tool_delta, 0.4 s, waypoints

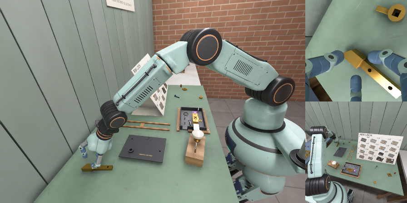R -277 468 379, -53 85 1, 85 53 -3, 40, tips 0 -28 147, 24 14 147, -24 14 146. Base. Camera 524, -3 49 87, 100 6 0

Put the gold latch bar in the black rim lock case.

R487491518500500500499t500501500i500500500m500500500 B500500500
